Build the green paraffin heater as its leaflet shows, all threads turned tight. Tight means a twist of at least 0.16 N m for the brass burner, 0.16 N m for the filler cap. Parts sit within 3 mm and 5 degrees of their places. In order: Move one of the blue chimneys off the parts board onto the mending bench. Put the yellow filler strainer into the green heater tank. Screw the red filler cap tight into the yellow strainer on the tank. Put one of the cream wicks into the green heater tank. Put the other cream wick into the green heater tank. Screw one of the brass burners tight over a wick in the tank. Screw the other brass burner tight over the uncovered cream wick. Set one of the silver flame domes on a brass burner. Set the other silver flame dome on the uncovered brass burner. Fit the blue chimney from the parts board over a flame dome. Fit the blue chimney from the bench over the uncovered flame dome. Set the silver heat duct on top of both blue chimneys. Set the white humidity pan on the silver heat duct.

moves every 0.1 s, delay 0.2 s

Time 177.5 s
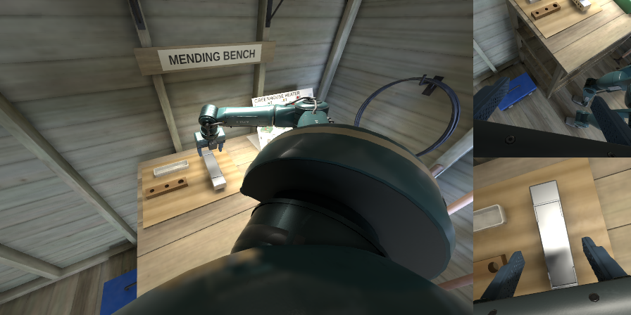C541 R471613385487594531592500539078e551551354 L395559226523573565594502465110e412550129 E443541

R501541499
R500535500
R500529500
R500522500
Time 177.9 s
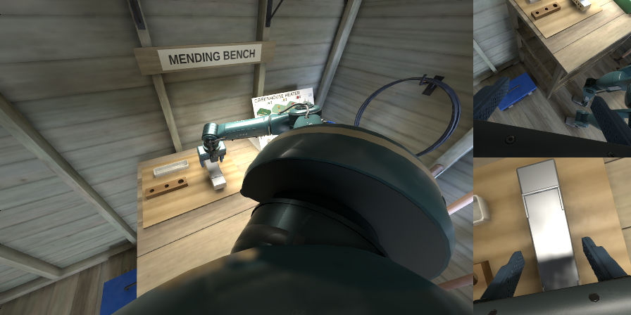C541 R471629385487594531592500539078e549554354 L395559226523573565594502465110e412550129 E443541

R500512500
R500504500
hold
R500500499500500500469
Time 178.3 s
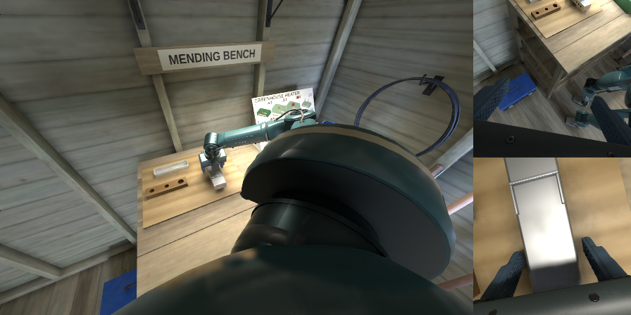C541 R471637384487594531592500539078e547558353 L395559226523573565594502465110e412550129 E443541

hold
hold
hold
hold
hold
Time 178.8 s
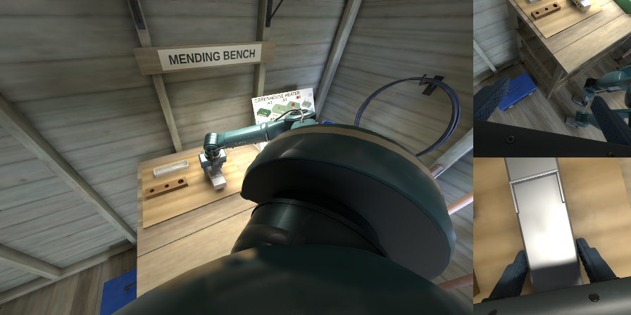C541 R471637384487594531592500539059e547558353 L395559226523573565594502465110e412550129 E443541

hold
hold
R500486500
R502471500500501500500
R508457501500503500500
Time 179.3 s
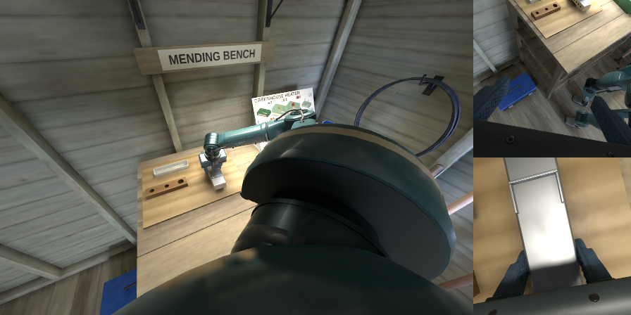C541 R471637384487594531592500539058e547558353 L395559226523573565594502465110e412550129 E443541

R515451500500505500500
R524451501500507500500
R532454501500510500500
R537458500500512500500
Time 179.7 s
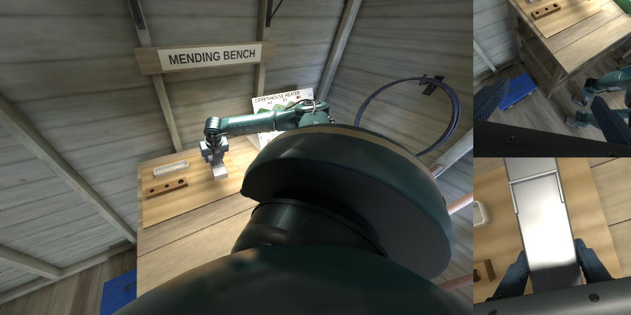C541 R475619384488594532594500534058e553551353 L395559226523573565594502465110e412550129 E443541

R541460500500514500500
R544464500500514500500
R546466501500515500500
R547469500500515499500
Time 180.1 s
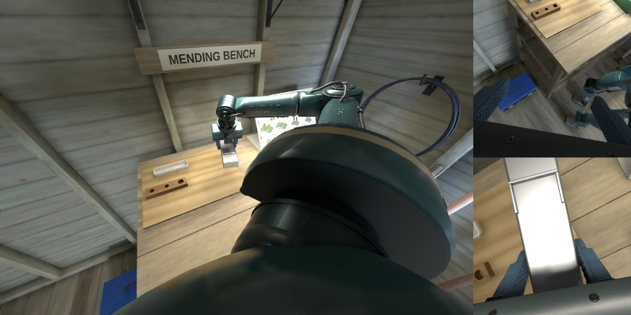C541 R491601385494594534599500516058e565540349 L395559226523573565594502465110e412550129 E443541

R548470500500516499500
R549473500500516500500e527480472
R551474500500517500500e525480470
R552475499500517500500e522481469
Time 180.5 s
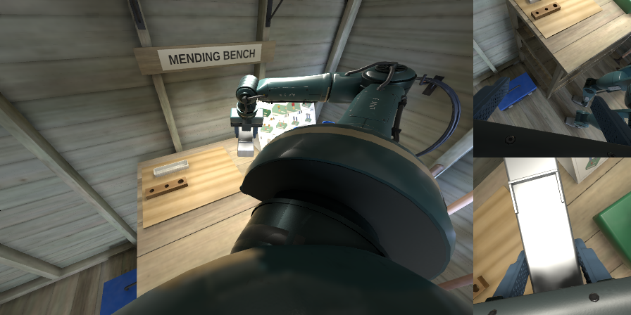C541 R511588385503594534600499494058e577527339 L395559226523573565594502465110e412550129 E443541

R551476499500517500500e520483469
R552478500500517500500e518486469
R553479500500517499500e515488471
R553480499500517499500
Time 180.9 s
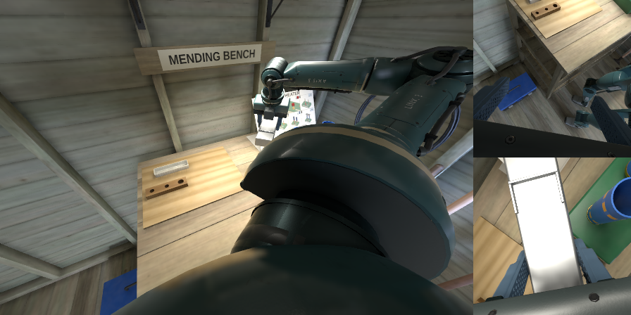C541 R533578386511594533595500469058e588520326 L395559226523573565594502465110e412550129 E443541

R553481499500517500500
R553482499500517500500
R554483499500518499500
R555484499500518499500
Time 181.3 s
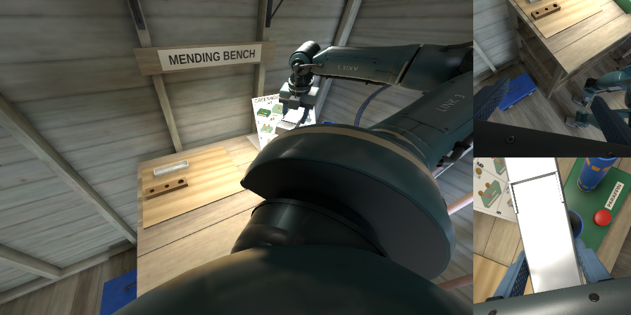C541 R556570386519594529584500446058e594515313 L395559226523573565594502465110e412550129 E443541

R555485499500518500500e505498484
R555486499501518500500
R555488498500518499500
R555489498500518499500
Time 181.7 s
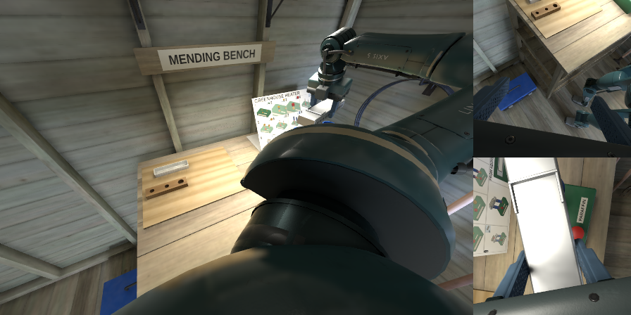C541 R579563386526594523567499426058e596512305 L395559226523573565594502465110e412550129 E443541

R554491498500518499500
R556493498500518499500
R555496499500518499500e500505506
R554501499501518499500e500507509
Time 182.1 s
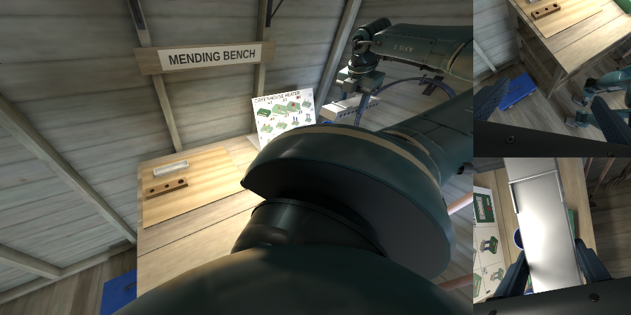C541 R603559385532594515545499411058e596511302 L395559226523573565594502465110e412550129 E443541

R549507499501516500500
R536513499500512499500
R520516500500507499500
R508511501
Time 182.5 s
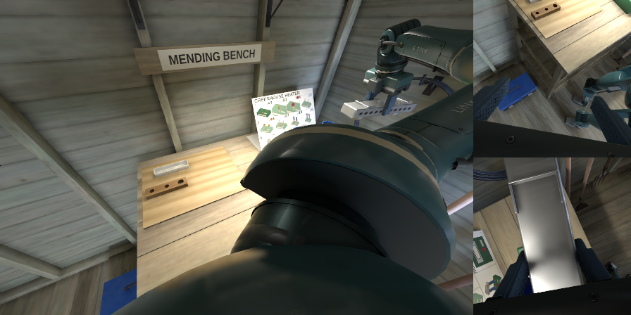C541 R625560385535594507521500402058e596513305 L395559226523573565594502465110e412550129 E443541

hold
hold
hold
R499500500
B500501501
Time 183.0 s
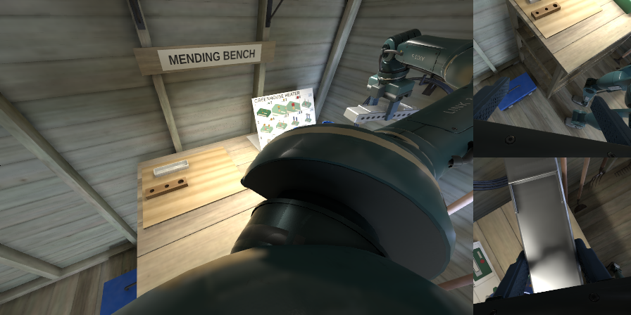C541 R629564385536593506517499402058e596515307 L395559226523573565594502465110e412550129 E443541

B504505507
B510512519
B516521531
B519528540
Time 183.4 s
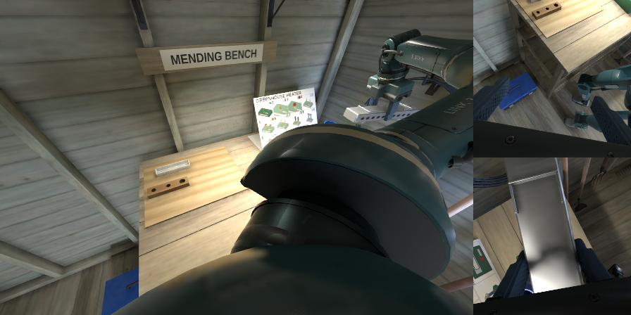C541 R629565385535593506517500402058e597515307 L394559226522573565594502465110e411550130 E443541

B521531543
B520529542
B517524535
B512516524
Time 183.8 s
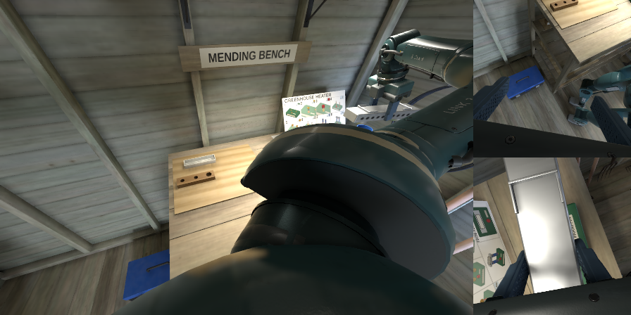C541 R629564385536593506517499402058e600515307 L395559226523573565594502465110e413550131 E443541

B506507511
hold
hold
hold
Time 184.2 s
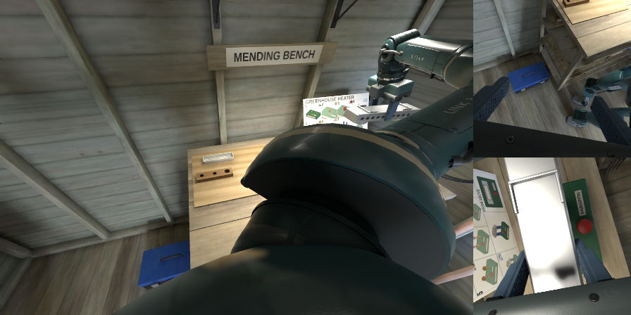C541 R629564385536593506517499402058e597515308 L395559226523573565594502465110e413550129 E443541

hold
hold
hold
hold
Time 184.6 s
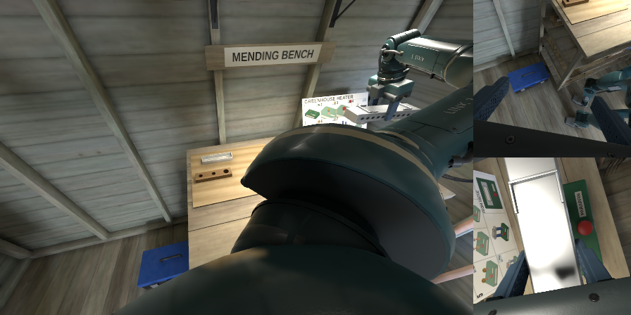C541 R629564385536593506517499402058e596515307 L395559226523573565594502465110e412550129 E443541

R500507500
R499515500
R499518500
R500515500
